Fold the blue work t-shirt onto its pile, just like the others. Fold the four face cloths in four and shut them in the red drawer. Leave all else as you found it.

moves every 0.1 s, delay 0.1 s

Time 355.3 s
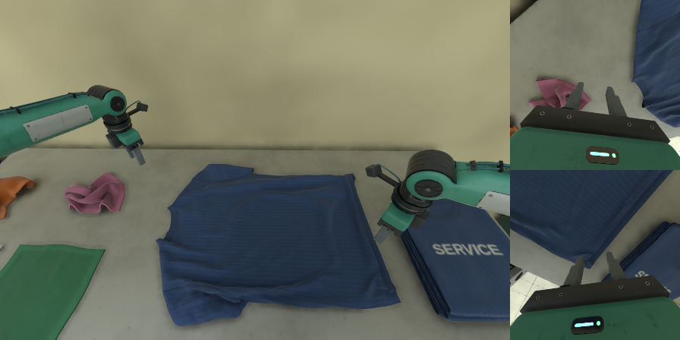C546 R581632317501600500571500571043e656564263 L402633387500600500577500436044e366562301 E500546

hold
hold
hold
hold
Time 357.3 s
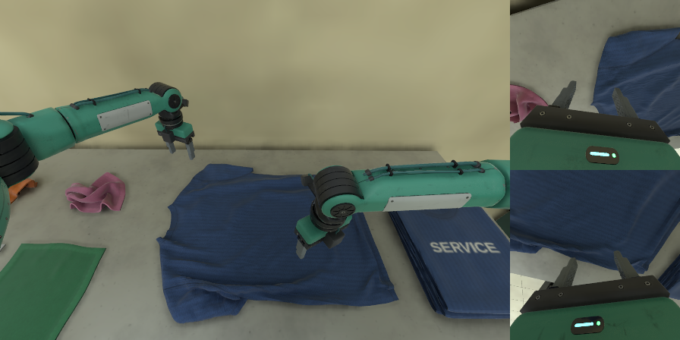C546 R534635310500600500590499544072e628573304 L438636397500600500592500460072e388566319 E500546

R462505489500509501500e462510525 L526505506501492500500e525502511
R463505489500509501504 L525505505500492500505
R464505489500509500500 L524506504500492500500
R465506489500509500505 L524507504500493500504
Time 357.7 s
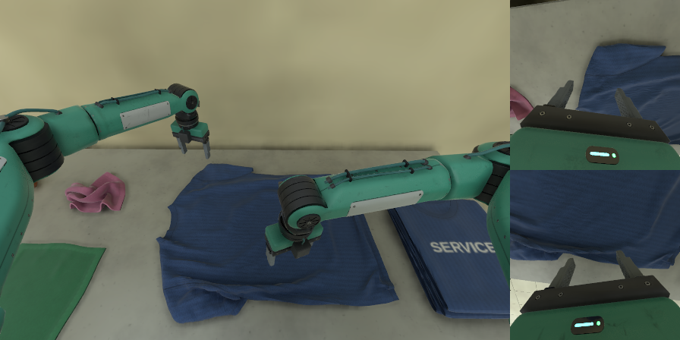C546 R517638305501600500595499530081e608578317 L450639400500600500596500473082e399567324 E500546

R466506489500509501500 L522507504500493500500
R467507488500509501505 L520507503500492500505
R467507488500509500500 L519508502501492500500
R468508488500508500505 L518508502501492500505
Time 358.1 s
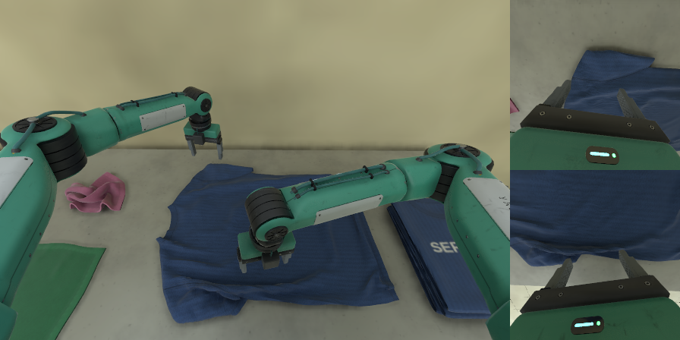C546 R502641301501600500599500517091e592584322 L459643402500600500599500484091e407570326 E500546

R469508489500508501500e466512505 L516509501500492500500
R470508488500509501504e468510504 L516509501500492500504
R471509488500509500500 L515510500500492500500
R471510488501508500500 L513510499500493500500
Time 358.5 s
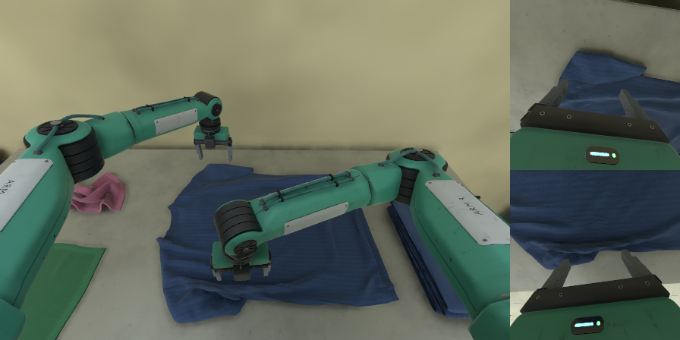C546 R490645297501600500600499504100e577589324 L465647403500600500600500495100e414573328 E500546

R472513488501505501500 L511513498500495500500
R474517488500502501500 L510516499
R476524487 L510521499e517512501
R477529487 L509525499e518514501
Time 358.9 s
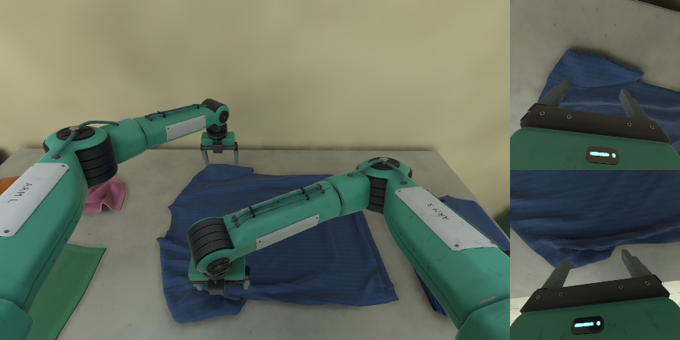C546 R478652292500600500600500500100e565596323 L470655403500600499600500500100e419577328 E500546

R478533486 L508528498e518516500
R480532487 L506528498
R488520491 L504517499
R496507496 L502505499
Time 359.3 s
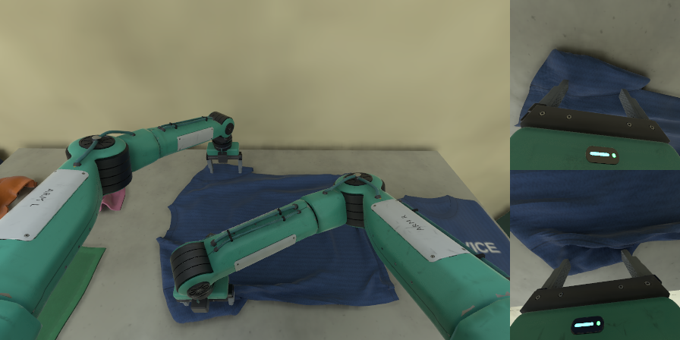C546 R470664288500600500600500500100e557603320 L472665403500600499600500500100e425582328 E500546

hold
L500499498
hold
hold
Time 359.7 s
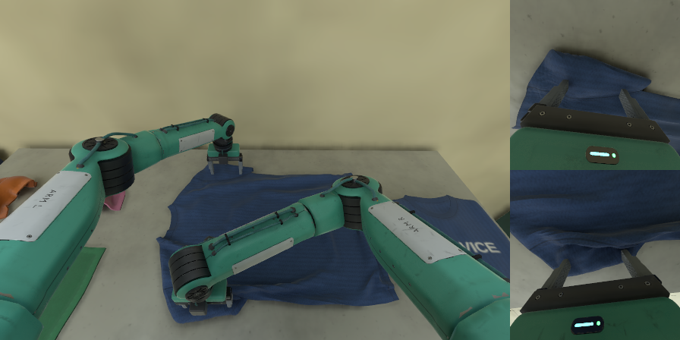C546 R470665288500600500600500500100e556603320 L472665403500600500600500500100e425582328 E500546

R501499500
R502499500
hold
hold
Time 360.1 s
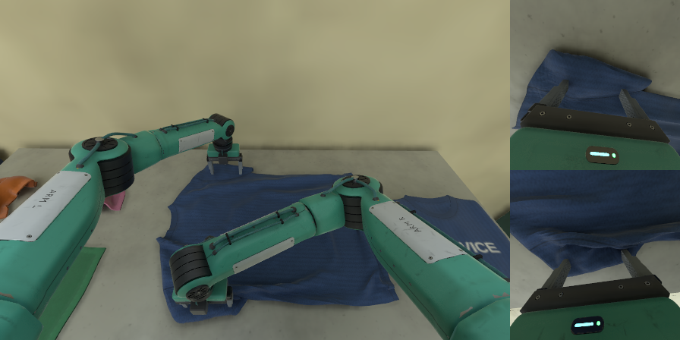C546 R471665288500600500600500500100e557603320 L472665403500600500600500500100e425582328 E500546

hold
R500501499 L501500499
R501504499 L501503499
R501505499 L501505498
R501504500 L500504499
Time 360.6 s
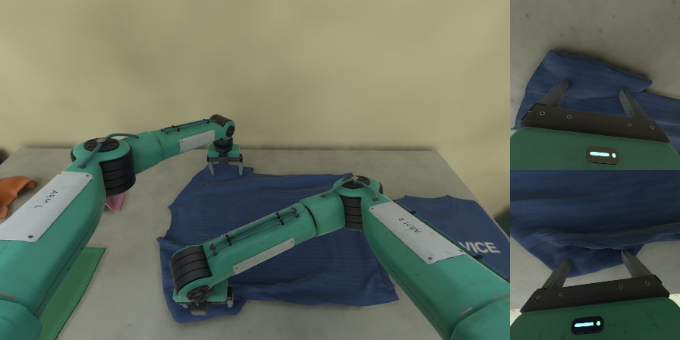C546 R471666288500600500600500500100e557604320 L472667403500600500600500500100e425583328 E500546

R500502499 L500502499
R500501499 L500501499
R500501499 L500501498
L500501498
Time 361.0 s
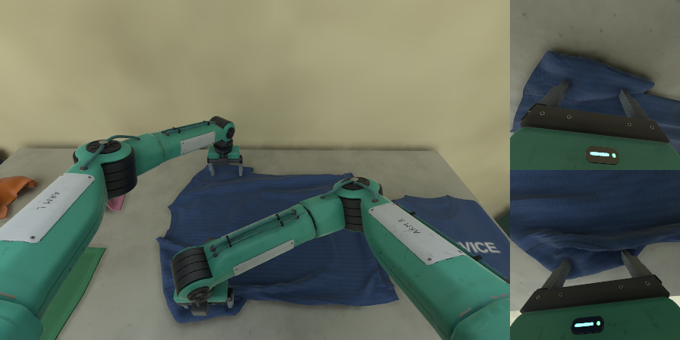C546 R471667288500600500600500500100e557604319 L472668403500600500600500500100e426584328 E500546

R501501499 L500501499
R501501499 L500501499
R501502500
hold
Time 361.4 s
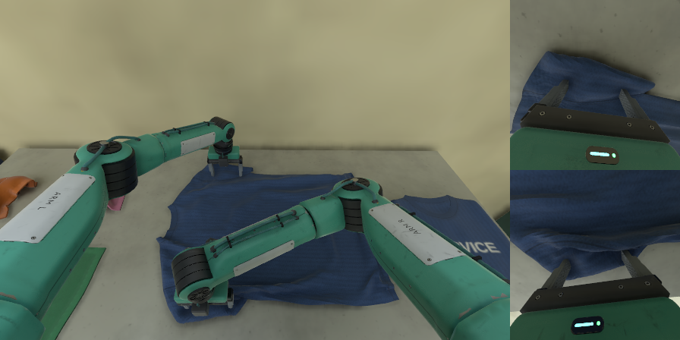C546 R471668288500600500600500500100e557605319 L472668403500600500600500500100e426584328 E500546

R500501499
R499501499 L500501499
R498501498 L498501499
R497501498 L496501500
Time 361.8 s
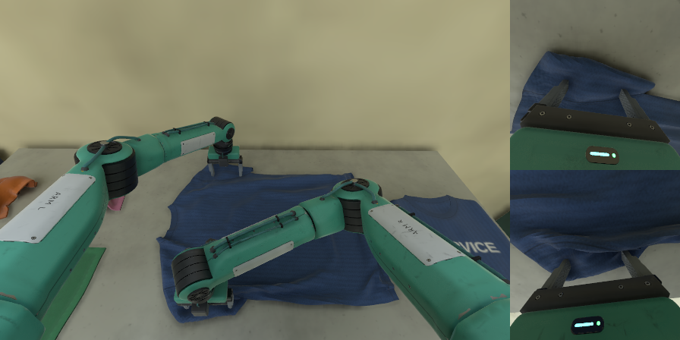C546 R470668288500600500600500500100e557605319 L472668404500600500600500500100e426584328 E500546

R495501497 L494501500
R494500496 L493501501
R492500495 L491501501
R491501495 L490501502
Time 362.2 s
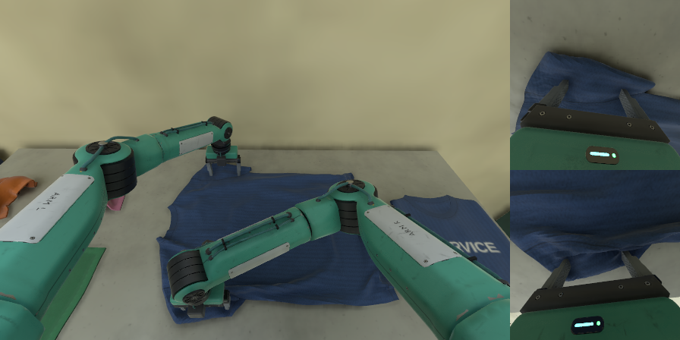C546 R468669287500600500600500500100e554606319 L469668404500600500600500500100e425584328 E500546

R490501495 L489501502
R489500495 L488501503
R487501494 L486501503
R486501493 L485501504
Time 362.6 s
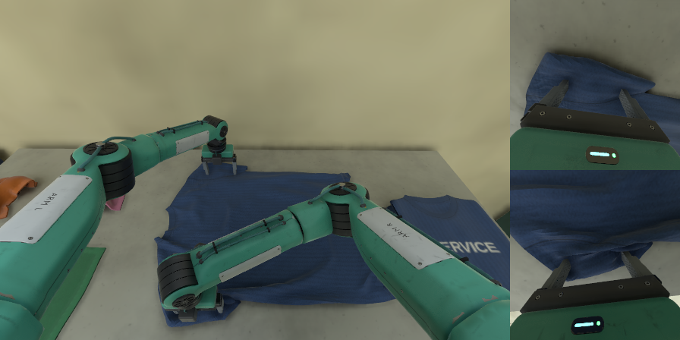C546 R463669285500600500600500500100e549607318 L465668406500600500600500500100e424585328 E500546

R485500493 L484501504
R485501493 L484501504
R484501493 L483501505
R483500492 L483501505
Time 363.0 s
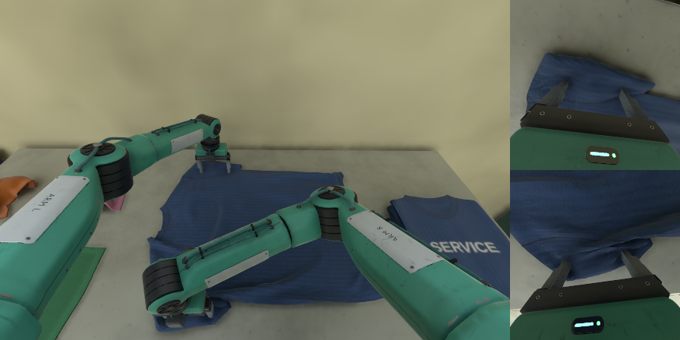C546 R457669283500600500600500500100e542608316 L458668409500600500600500500100e423585327 E500546

R482501491 L482501505
R482501491 L481501505
R486501493 L485501503
L492501501
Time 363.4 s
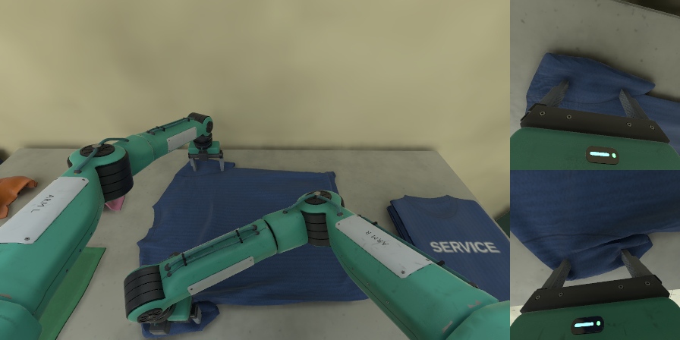C546 R450669280501600500600499500100e535609313 L452668411500600500600500500100e423586327 E500546

hold
hold
R500501499
hold
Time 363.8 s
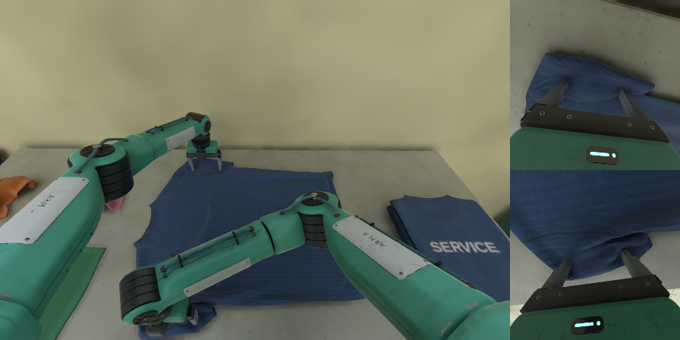C546 R449669279500600500600500500100e535609313 L451668412500600500600500500100e423586327 E500546

hold
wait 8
R501488500 L500488498
R501476500 L500476498
R501472500 L500471499
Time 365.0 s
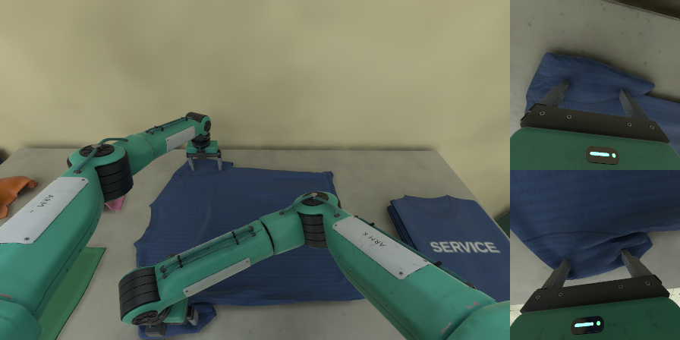C546 R449667279500600500600500500100e535609313 L451667411500600500600500500100e422585327 E500546

R502475499e499487506 L501474498
R505480500 L500479497
R509484503 L499484496
R517487507 L496487494
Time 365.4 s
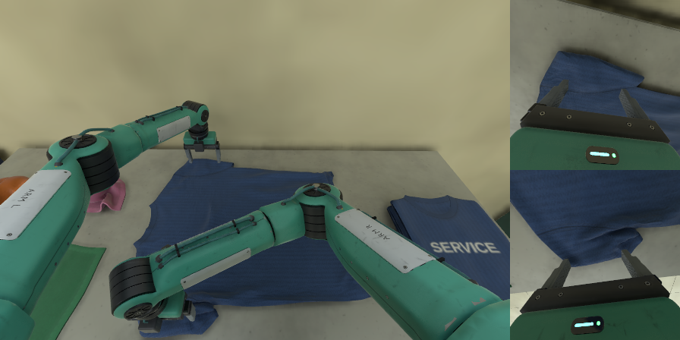C546 R451657280500600500600500500100e536604316 L451657411500600500600500500100e416579327 E500546

R525488510 L493487492
R532489513 L492488489e484491498
R537489516 L491489487
R542490519 L490489486
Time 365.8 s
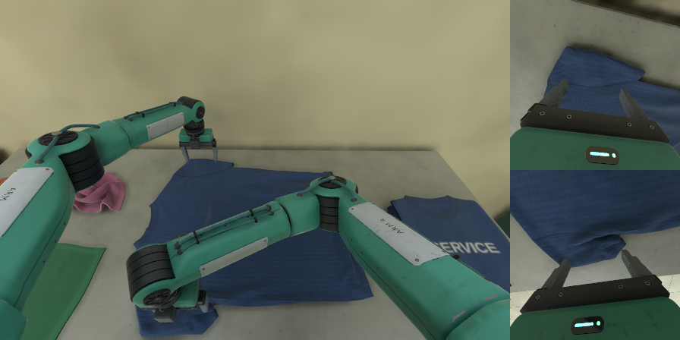C546 R461652284500600500600500500100e549601320 L448652408500600500600500500100e407575326 E500546

R546491521e550488509 L490490484
R548492523 L489491483
R550493524 L489492483
R550494526 L489493482
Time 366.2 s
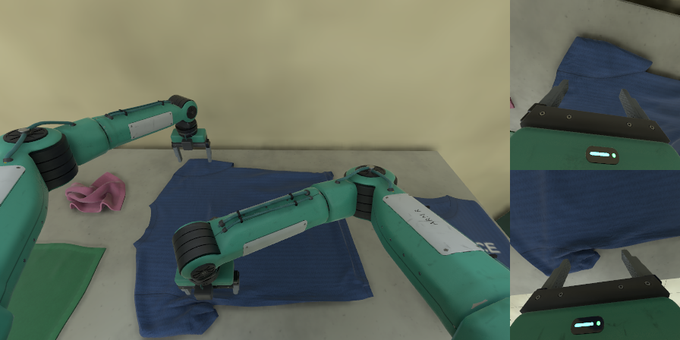C546 R478649292499600500600501500100e565598323 L444649402500600500600500500100e399573323 E500546

R550494527 L490493481
R548495528 L491494480
R545496528e551485490 L493495480
R541498527e544485489 L496497481
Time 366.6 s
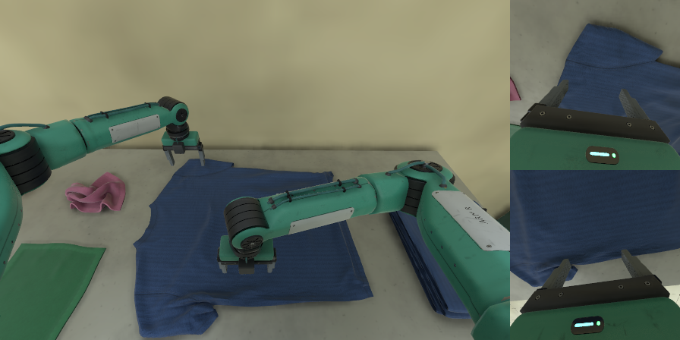C546 R500646305499600500600501500100e594591319 L438646394500600500600500500100e387571318 E500546

R536499527e538485489 L497498481
R532499528e533489488 L499498480
R530500528e528491488 L500499480
R528500529 L501499479
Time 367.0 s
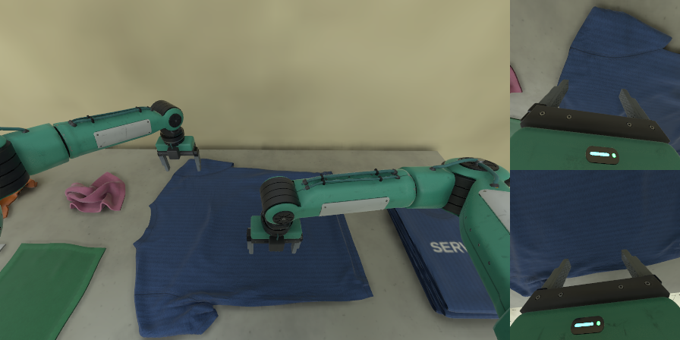C546 R515646317499600500600501500100e609586314 L437645386500600500600500500100e381570314 E500546

R527500531501500499500 L501499478
R526499533 L502499477
R526500534 L503499476e490496493
R526500535 L504499475
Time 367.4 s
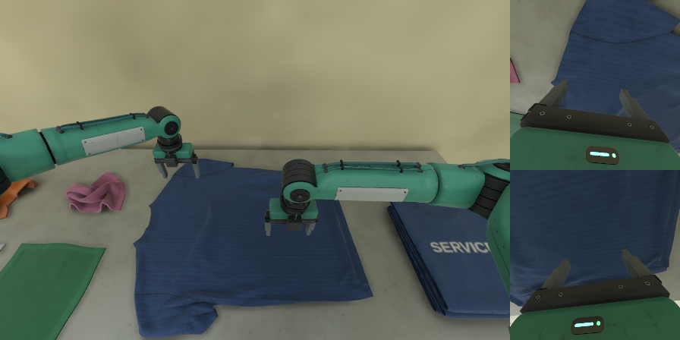C546 R525646328500600500600500500100e616583311 L437646379500600500600500500100e377570311 E500546

R525501536 L503498475
R524500538e507493496 L504499473
R523500539e503492499 L504499472
R523500541e500494501 L506499471
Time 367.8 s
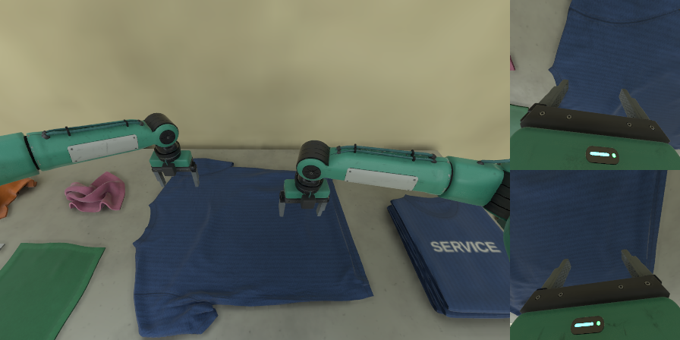C546 R535646344500600500600500500100e621581308 L439645369500600500600500500100e372568307 E500546

R522502542e497497503 L506499471
R521502543 L507499470
R520502543 L508499469
R519501545 L509500468
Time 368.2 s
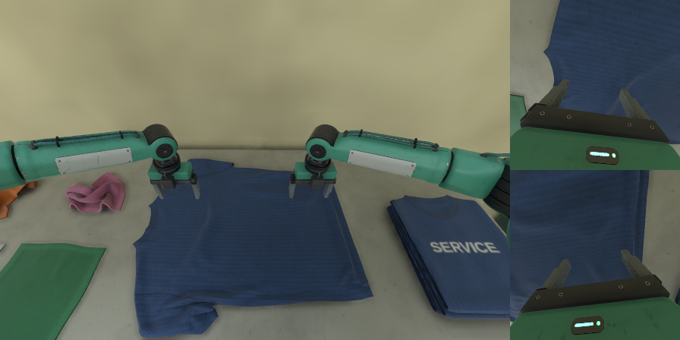C546 R546647364499600500600501500100e620579309 L442645355500600500600500500100e367568303 E500546

R518502546 L510499468
R517502547 L510499467
R515502544500500499500e476499515 L510499469
R509501528 L507500479
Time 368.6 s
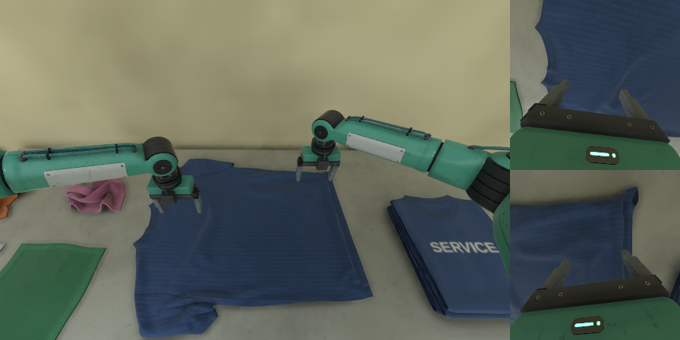C546 R553648383499600500600501500100e613579314 L445645342500600500600500500100e365569301 E500546

hold
hold
hold
hold
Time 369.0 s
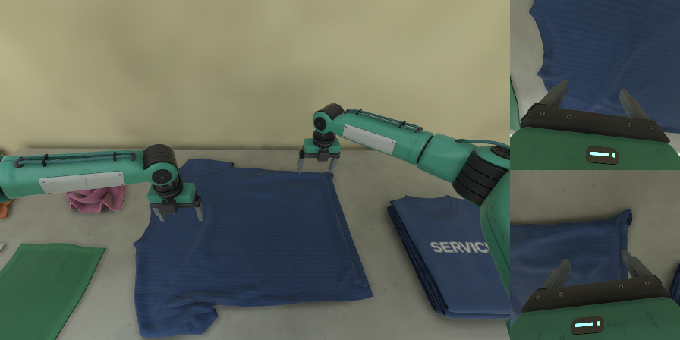C546 R555648388500600500600500500100e611579315 L447646338500600500600500500100e365569300 E500546

L500499499
hold
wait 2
B504500500
B513499501
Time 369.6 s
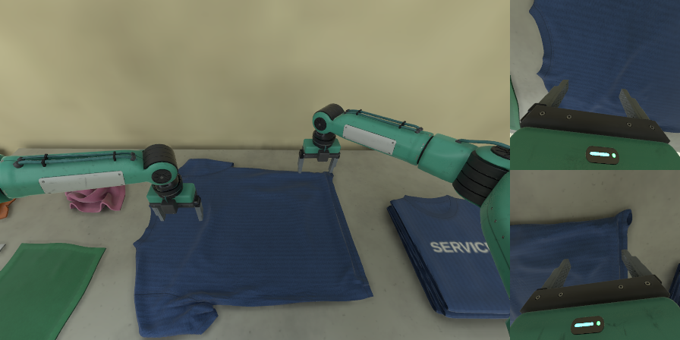C546 R555648388500600500600500500100e611579315 L447646338500600500600500500100e365569300 E500546

R500500500 B524497502
B530496503
B528497502
B516499501
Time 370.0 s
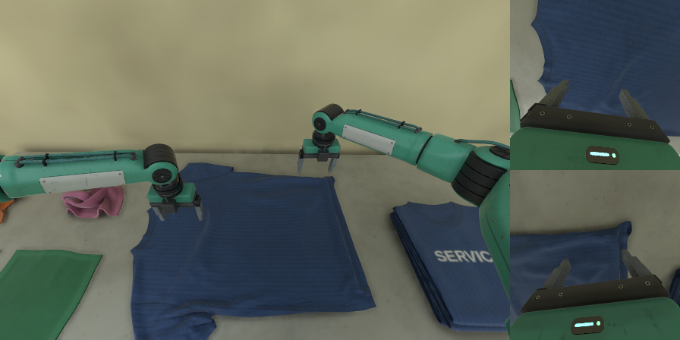C546 R555649388500600500600500500100e611579316 L447646339500600500600500500100e365569302 E500546

hold
hold
hold
hold
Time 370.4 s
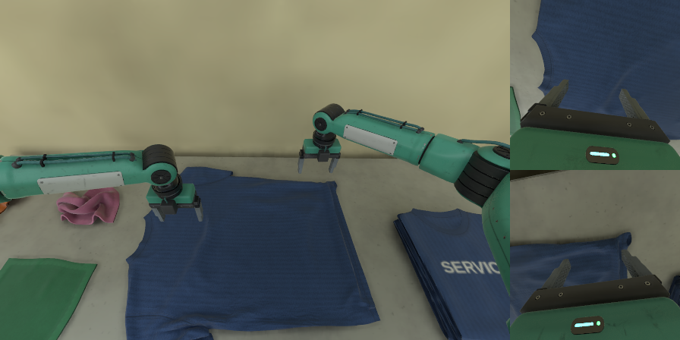C546 R555648387500600500600500500100e612579315 L447645338500600500600500500100e365569300 E500546

L501502504
hold
hold
hold
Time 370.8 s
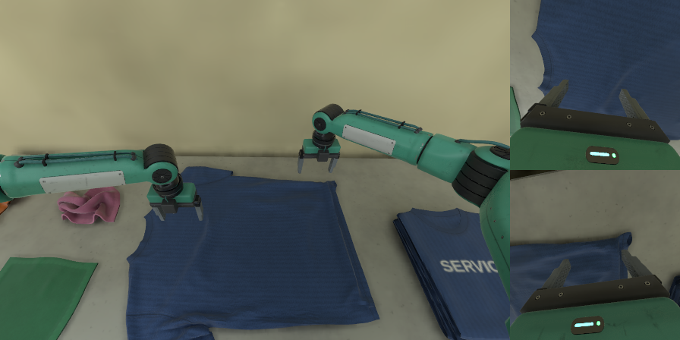C546 R554649388500600499600500500100e611579314 L447646338500600499600500500100e365569300 E500546

hold
hold
R503500500500500500494 L499500522500500500494
R505500500500500500488 L497500543500500500488
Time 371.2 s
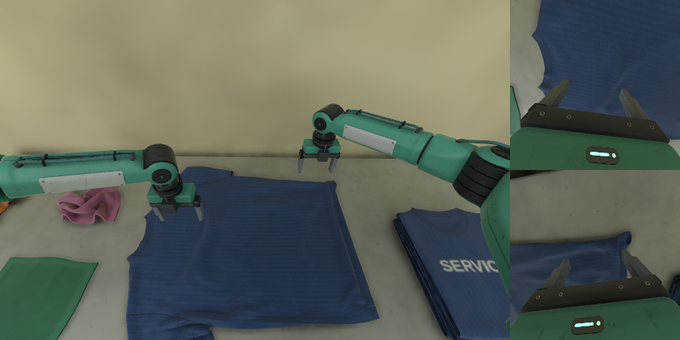C546 R555648388500600500600500500100e611579315 L447645339500600500600500500100e365569301 E500546

R507501500 L497500552
R507501500500500500493 L497501550500500500494e521500519
R506501499 L497502548
R506502499500500500494 L496502546501500500494
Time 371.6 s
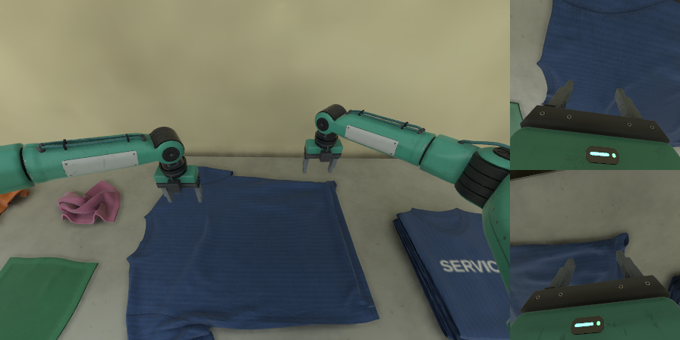C546 R557649388500600500600500500081e612579314 L445646358500600499600500500082e372570306 E500546

R505503499 L496503542
R505503500500501500494 L497503541501500500493
R505504499 L498504539
R505505499501500500494 L498504536501501500494e525504516
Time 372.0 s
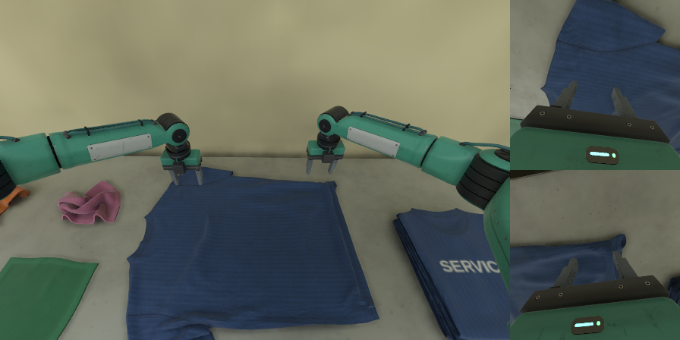C546 R559651389500600500600500499069e613580314 L444648376500600499600500500069e380572313 E500546

R504505499 L498505533e525503515
R503505499500500500494 L498505531501500500494
R503505499 L498505528
R502505499500500500493 L498506525501500500494
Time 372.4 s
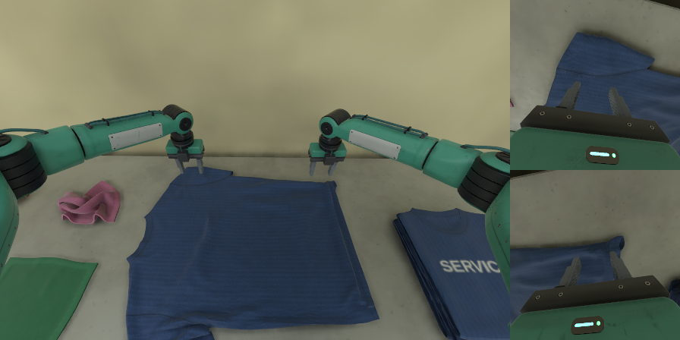C546 R561653389500600500600500499057e613581313 L443650393500600499600500499057e392574320 E500546

R502506499 L498506522
R502506499500500500494 L499506519501500500493
R501506499 L499506517
R501506499 L500507514
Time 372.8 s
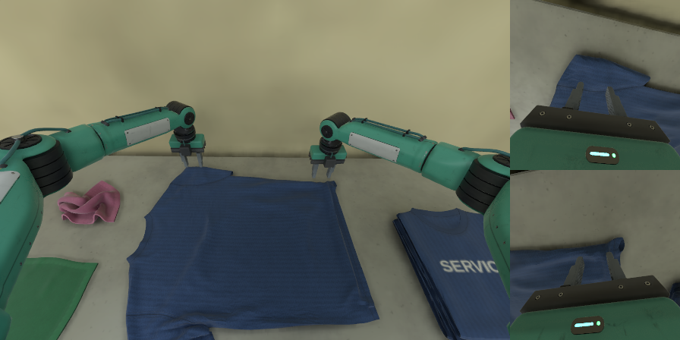C546 R562656389500600500600500499044e613583312 L443653402501600500600499499044e400577323 E500546

R500507499 L500509512
R500508499 L500511510
R500509498 L500513509
R500510498 L500514508
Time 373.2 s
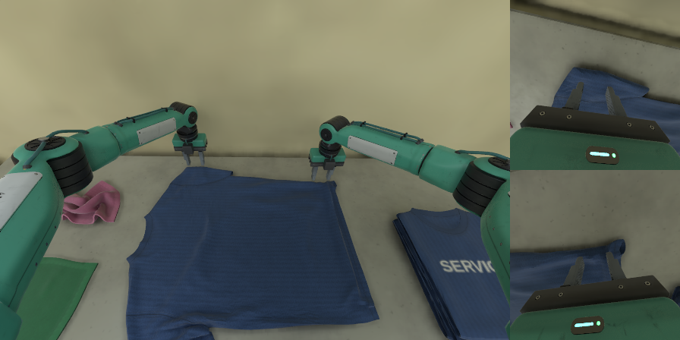C546 R562659389500600500600500499044e612584312 L443657407500600500600500499044e405579324 E500546

R499511499 L500516505
R499511499 L500515503
R499507499 L499509501
R500502499
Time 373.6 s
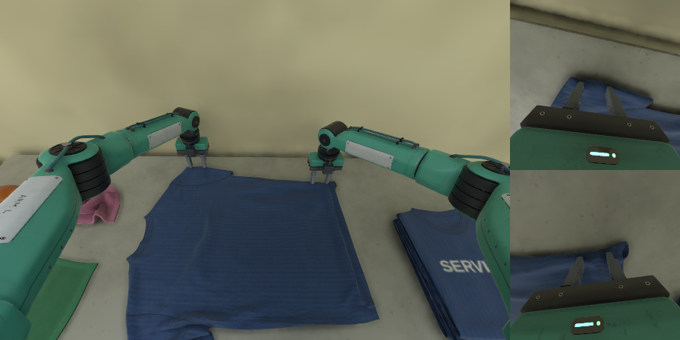C546 R562665388500600500600500499044e611587312 L443664410500600500600500499044e413584325 E500546

hold
hold
hold
R502501498 L499501498
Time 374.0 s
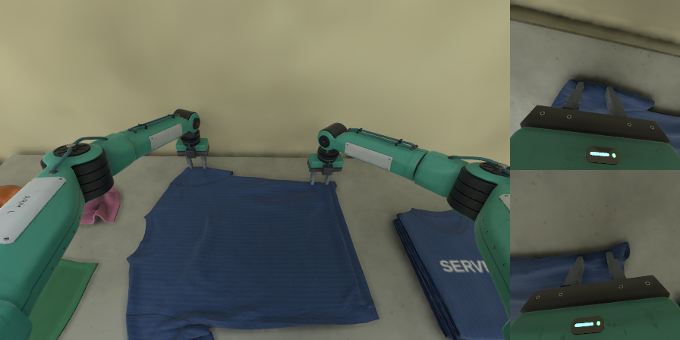C546 R562665389500600500600500499044e611587312 L443665410500600500600500499044e413584325 E500546

R503502497 L498502497
R504503496 L497503496
R504503497 L497502497
L498502497
